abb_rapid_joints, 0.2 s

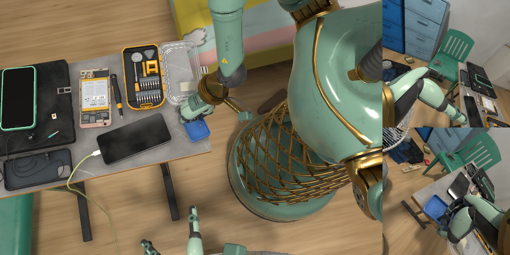R joints 138 3 35 136 -117 -39 129, 316 -78 15, -18 -8 -98, 98 7 -18, 2, tips 15 27 90, 17 47 91, 6 38 53. L joints 170 22 -14 120 -109 30 150, 425 166 212, 19 -87 -45, -88 -35 32, 81, tips 13 10 103, 18 -89 104, 3 -89 105. Torso joints 419. Camera 398 200 853, -7 -29 -95, -97 22 0
T_ROB_R: MoveAbsJ [138.0,3.1,34.6,135.9,-117.3,-38.9,128.8], vmax, fine, tool0;
T_ROB_R: g_MoveTo 2.3;
T_ROB_R: Set_thumb [15.0,27.5,89.9];
T_ROB_R: Set_index [16.6,47.3,91.4];
T_ROB_R: Set_middle [5.6,37.5,53.2];
T_ROB_L: MoveAbsJ [169.9,21.5,-14.2,119.5,-109.2,30.4,150.0], vmax, fine, tool0;
T_ROB_L: g_MoveTo 80.6;
T_ROB_L: Set_thumb [12.7,10.3,103.3];
T_ROB_L: Set_index [17.8,-89.0,104.3];
T_ROB_L: Set_middle [3.4,-89.5,105.3];
Set_torso [418.8];

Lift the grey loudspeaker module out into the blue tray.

T_ROB_R: MoveAbsJ [138.0,3.1,34.6,135.9,-117.2,-38.9,128.7], vmax, fine, tool0;
T_ROB_R: g_MoveTo 5.2;
T_ROB_R: Set_thumb [15.0,26.7,90.0];
T_ROB_R: Set_index [15.6,51.2,91.4];
T_ROB_R: Set_middle [5.6,37.4,58.5];
